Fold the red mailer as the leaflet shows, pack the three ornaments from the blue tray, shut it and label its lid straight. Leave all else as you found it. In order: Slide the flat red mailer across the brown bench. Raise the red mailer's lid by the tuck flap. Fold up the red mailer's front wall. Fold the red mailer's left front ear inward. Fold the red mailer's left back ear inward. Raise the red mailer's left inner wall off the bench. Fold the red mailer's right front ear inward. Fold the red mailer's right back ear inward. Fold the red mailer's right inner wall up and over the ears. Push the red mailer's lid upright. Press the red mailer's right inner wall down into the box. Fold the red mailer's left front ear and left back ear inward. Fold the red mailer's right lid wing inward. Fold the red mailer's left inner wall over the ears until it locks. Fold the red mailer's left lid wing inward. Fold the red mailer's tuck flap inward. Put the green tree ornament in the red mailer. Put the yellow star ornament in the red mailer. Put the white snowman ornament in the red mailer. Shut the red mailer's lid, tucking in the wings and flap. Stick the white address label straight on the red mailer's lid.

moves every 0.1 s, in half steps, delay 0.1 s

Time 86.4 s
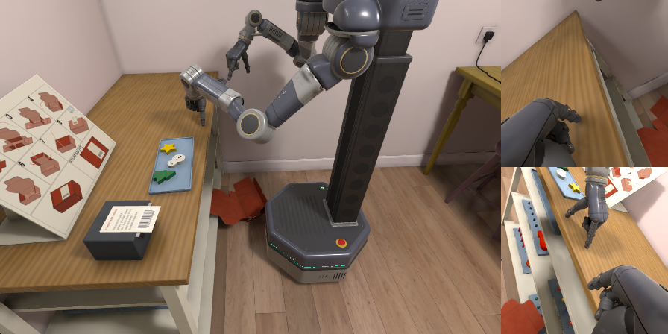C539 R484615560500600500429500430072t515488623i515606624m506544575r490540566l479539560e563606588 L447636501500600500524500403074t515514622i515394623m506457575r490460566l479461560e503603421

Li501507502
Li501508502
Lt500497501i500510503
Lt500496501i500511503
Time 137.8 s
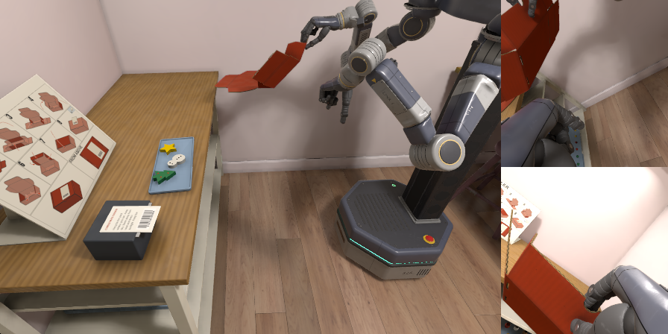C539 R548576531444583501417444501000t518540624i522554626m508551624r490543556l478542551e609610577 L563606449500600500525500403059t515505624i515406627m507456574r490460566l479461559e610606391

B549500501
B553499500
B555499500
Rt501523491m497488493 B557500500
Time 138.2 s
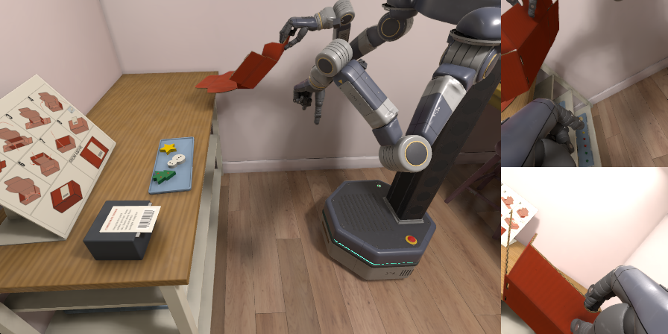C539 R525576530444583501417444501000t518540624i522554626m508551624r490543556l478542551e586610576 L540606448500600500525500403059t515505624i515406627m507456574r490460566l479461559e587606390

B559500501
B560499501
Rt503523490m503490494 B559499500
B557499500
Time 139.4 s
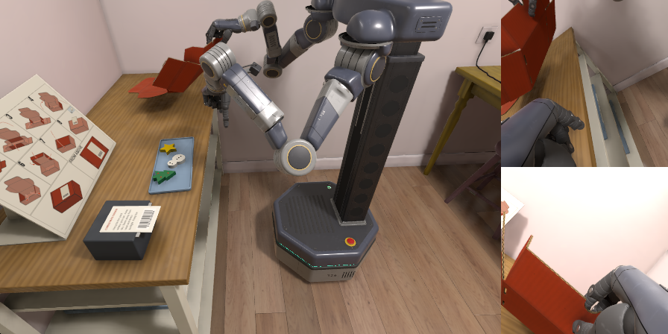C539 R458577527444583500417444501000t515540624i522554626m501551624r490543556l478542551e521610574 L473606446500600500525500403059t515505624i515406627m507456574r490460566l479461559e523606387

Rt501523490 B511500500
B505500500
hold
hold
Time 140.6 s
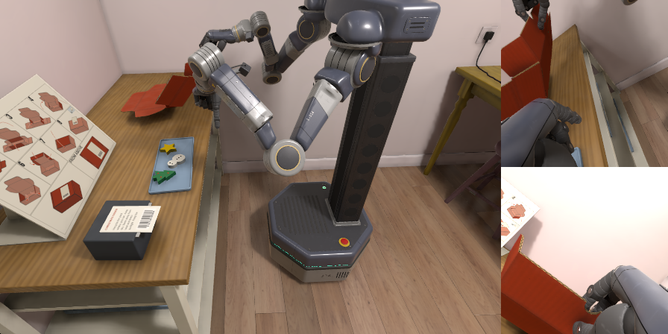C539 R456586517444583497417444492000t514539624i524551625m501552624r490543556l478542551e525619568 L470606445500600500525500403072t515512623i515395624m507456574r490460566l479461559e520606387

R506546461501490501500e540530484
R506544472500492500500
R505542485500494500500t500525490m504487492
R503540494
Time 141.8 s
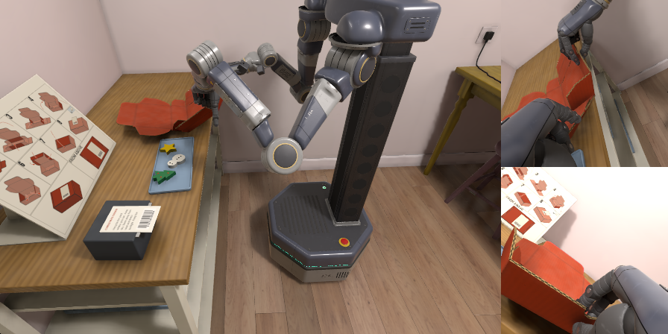C539 R466614509449586494415449486000t513539624i523550624m502552624r490543556l478542551e560632559 L467604448500600500526500403072t515512623i515395624m507456574r490460566l479461559e516602389

R523546503500500492500t502526489m503486492 L461464557499496501500
R518540502e507474554 L461464557499496501500
R517534500502500496500e499472554 L462464556501496501500
R513530499502500496500m500491495e491476545 L464466552501496501500
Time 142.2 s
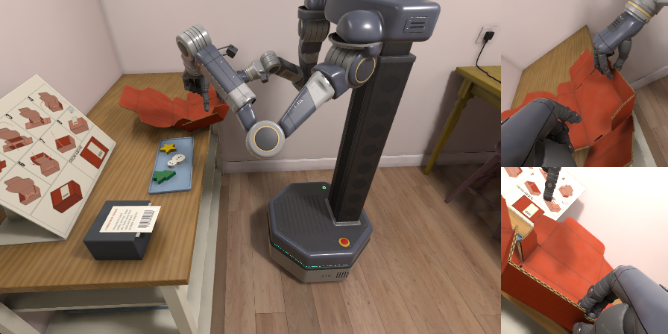C539 R470623509453588494413453486000t514539624i522550625m506551624r490543556l478542551e562626572 L458597461501600500529499404072t515512623i515395624m507456574r490460566l479461559e504593396

R510526499e492480535 L469472543501496501500
R508524500m499493496e498482527 L480480531500496500500
R506520500499500499500e498486521 L491488517
R504514499e494488517
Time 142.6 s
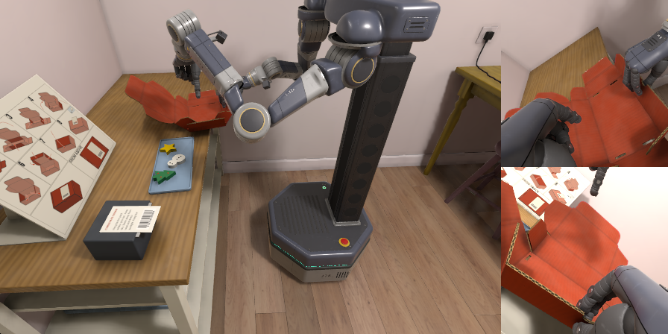C539 R472629509454589494412454486000t514539624i522551625m507552624r490543556l478542551e561622578 L452591469501600500532500405072t515512623i515395624m507456574r490460566l479461559e499587402

R504506499e494494511 L501498499
Re497498503
hold
hold
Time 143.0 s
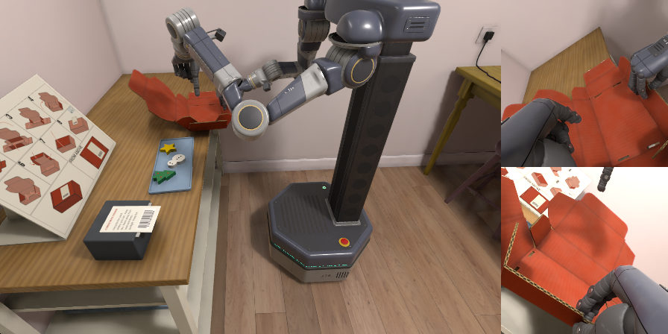C539 R472631509455589494412454486000t514539624i522551625m507552624r490543556l478542551e560621579 L451591470501600500532500405072t515512623i515395624m507456574r490460566l479461559e499587402

hold
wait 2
L504498499
hold
hold
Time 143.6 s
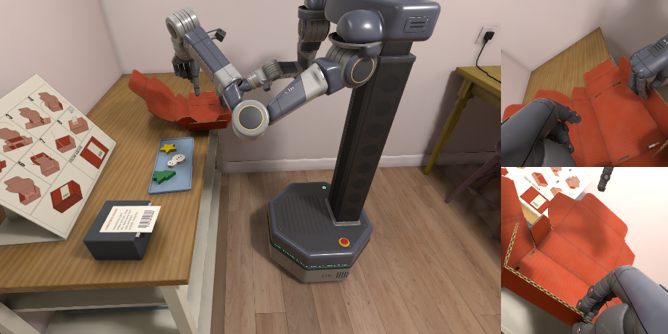C539 R472631509455589494412454486000t514539624i522551625m507552624r490543556l478542551e560621579 L452591469500600500532500405072t515512623i515395624m507456574r490460566l479461559e499587402

Rt502526488m499492496
hold
L501504513
R501500499500504500500 L496512534501502501500
R500500500500510500500 L493520554
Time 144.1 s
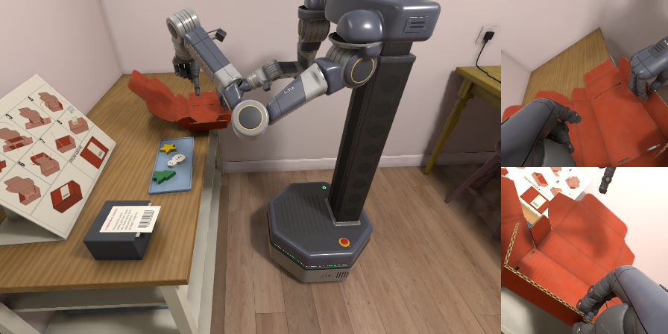C539 R472631509455589494412454487000t514539624i522551625m507552624r490543556l478542551e560622579 L451592473500600500531500405072t515512623i515395624m507456574r490460566l479461559e499588404

R499500499501512499500 L492524563499502501500
R499500499501512499500 L494526566499504501500
R499502499501512501500t503527488i498487493 L493526565500504500500
R499502499501512501500 L493532556
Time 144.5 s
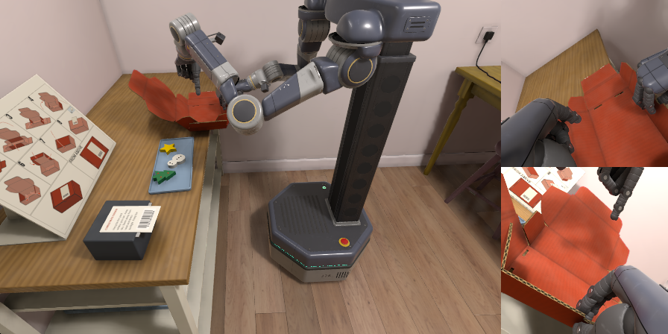C539 R472631509454589499411454495000t514539624i524550624m507552624r490543556l478542551e560626573 L449598487500600500529500404072t515512623i515395624m507456574r490460566l479461559e496588413

R500500497500510500500 L495544541501502501500e500512520
R500500497500508500500i493489495m498491495 L497554528501504501500
R500500497500506500500 L497556520501504501500
R500500497500504500500 L498552516500504500500
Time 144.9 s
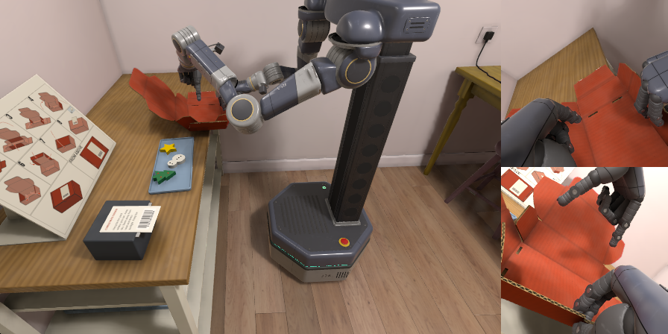C539 R472631509454589502411454501000t513539624i522550624m507553625r490543556l478542551e559628568 L447610495500600500526500404072t515512623i515395624m507456574r490460566l479461559e497592417

R500500500t505527488m498489494 L498540513
L500524508
L501510501
hold
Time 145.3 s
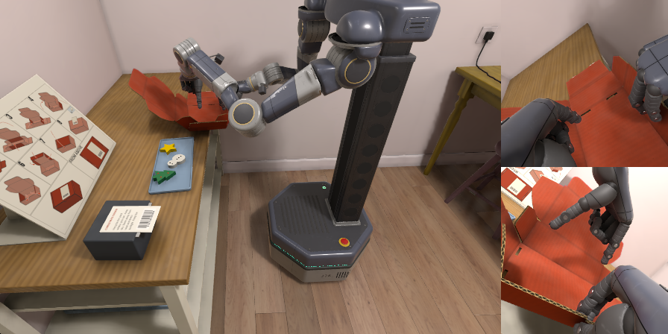C539 R471631509455589502411455502000t512539624i520550624m506553625r490543556l478542551e559629567 L447616497500600500525500403072t515512623i515395624m507456574r490460566l479461559e498595418

L501498499
hold
hold
L503514494497502500500
L503532489493502498500
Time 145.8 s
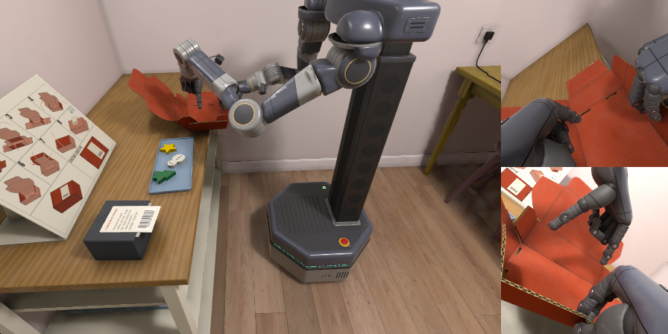C539 R471631509455589502411454501000t512539624i520550624m506553625r490543556l478542551e559629568 L447617496500600499525499403072t515512623i515395624m507456574r490460566l479461559e498595418

L503544486490500498500
L503546486490500498500
L503544489493500498500
L503540489493500498500
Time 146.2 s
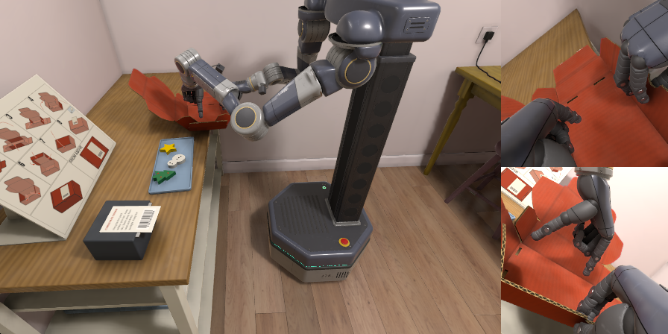C539 R471631509455589502411455501000t512539624i520550624m506553625r490543556l478542551e559629568 L447627493502600492525492403072t515512623i515395624m507456574r490460566l479461559e500598418

Rt507527488i500489495m500488494 L503534492
L503528497e504504496
L503522500e503502497
L503516500
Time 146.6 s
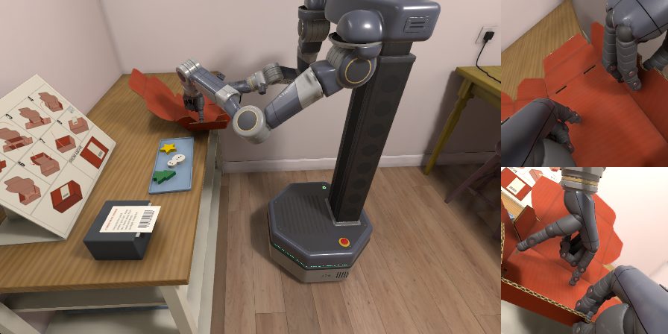C539 R471630509454589502411454502000t514539624i524549624m509553625r490543556l478542551e559628568 L448634493502600490524490404072t515512623i515395624m507456574r490460566l479461559e501600417

R502502496 L501512499
R500504492
R500504486
R500504480
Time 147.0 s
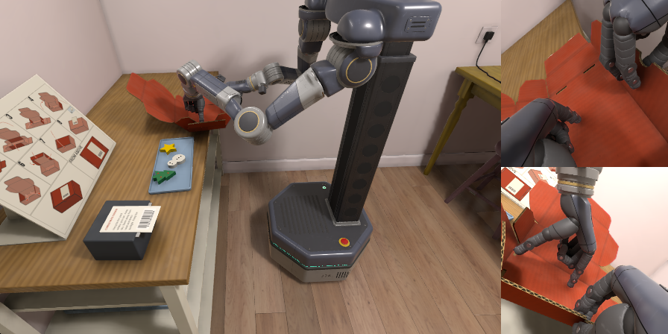C539 R471630509454589503411454502000t514539624i524549624m509552625r490543556l478542551e559629567 L448634493502600492524491403072t515512623i515395624m507456574r490460566l479461559e501600417

R502504476t507528487i497490495m496488493 Li501499500
R502504473 L501508499496500498500
R502504473
R503504477 L503510500i501497499
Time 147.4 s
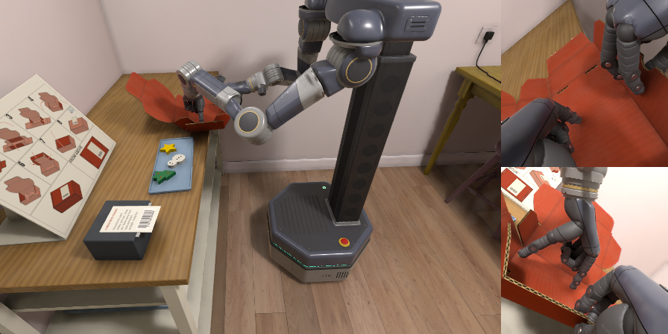C539 R471630506454589503411454502000t511539624i524549624m501553625r490543556l478542551e559630563 L447634492502600492525492403071t515512623i515396624m507456574r490460566l479461559e501600417

R503504483 L503512500497500500500
L503514500500500500500
Rt511528488m504488494 L504518499506500500500i501496498
L503520497507500502500i501495498
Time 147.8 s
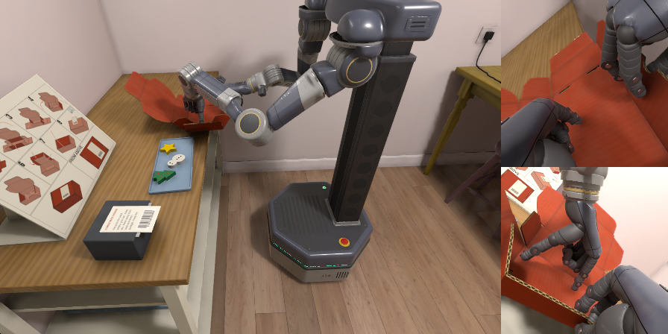C539 R471630506454589503411454502000t511539624i524549624m503553624r490543556l478542551e558631562 L447635492501600496525496403071t515512623i515397625m507456574r490460566l479461559e503602416

Rt511528487 L503520497506500500500i501494498
L504520499503500500500
Li501493497
Lt501498501
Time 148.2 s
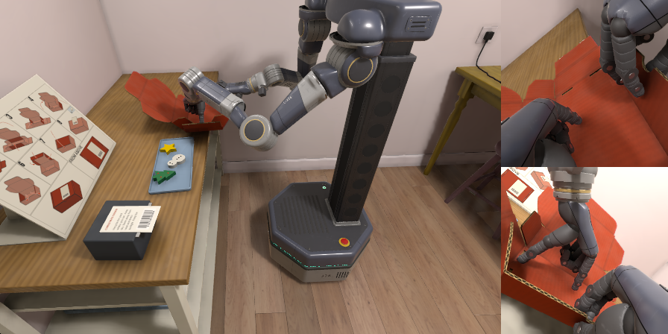C539 R471630506454589503411454502000t513539624i525550624m506553625r490543556l478542551e559631562 L448636492499600501525501403072t514513622i515397625m507456574r490460566l479461559e505605415

Ri495488495m499488493 Li501492497
Lt502498501
Li501491497
Rt511528487i499488494 L503514500494500497500
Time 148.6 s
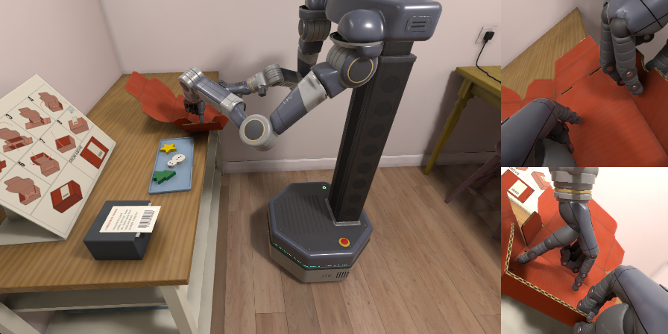C539 R471630505454589503411454502000t512539624i521551625m507553624r490543556l478542551e559631562 L448636492499600500525500403072t514513623i515396624m507456574r490460566l479461559e505605415

L503510500490500496500i501492497
L503506503487500495500t502499500
L501504504485500495500
L503502506485502495500t500501500
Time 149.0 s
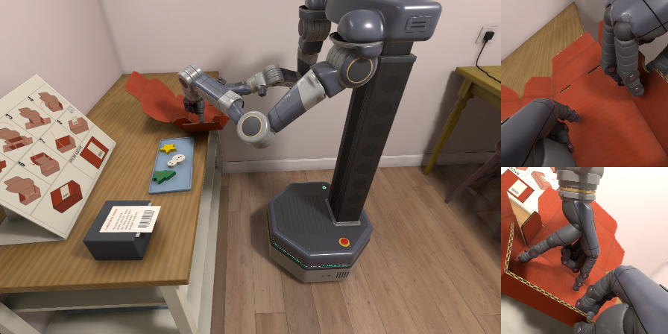C539 R471630505454589503411454502000t513539624i524550624m507553624r490543556l478542551e559631562 L447635492501600493525493403071t516511623i515393623m507456574r490460566l479461559e502602416

L504500504486500494500i501495498
Rt512528486 L503502503489500497500t499501500
hold
hold
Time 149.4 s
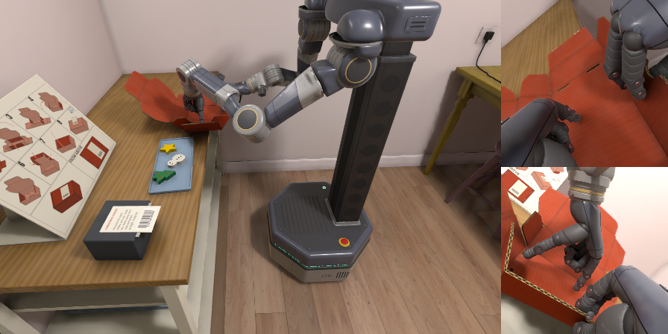C539 R471630505454589503411454502000t514540624i524551625m507553624r490543556l478542551e558631562 L447634492503599488525488404073t515512623i515393623m507456574r490460566l479461559e500599418

Li502496499
Li502497499
Li502498499
hold
Li502498499
